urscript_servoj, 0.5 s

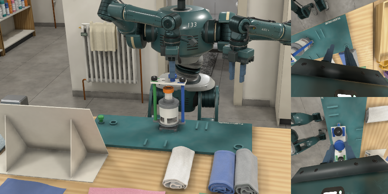R joints 121 9 -104 86 -59 85 155, 428 21 259, 1 0 -100, 99 13 0, 32. L joints 103 56 -82 102 102 -106 -163, 440 274 257, 0 0 -100, 52 85 0, 34. Torso joints 414. Base. Camera 2061 303 886, -89 -22 -40, -22 98 -4
servoj([2.1154, 0.1548, -1.8152, 1.5034, -1.0273, 1.4764, 2.6996]) # right
rq_move(181) # right
servoj([1.7997, 0.9775, -1.4331, 1.7797, 1.7742, -1.8587, -2.8511]) # left
rq_move(177) # left
set_torso([0.414])
set_base([0.000, 0.000, 0.0000])

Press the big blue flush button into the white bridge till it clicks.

servoj([2.0980, 0.1557, -1.8285, 1.5224, -1.0447, 1.4505, 2.7100]) # right
rq_move(255) # right
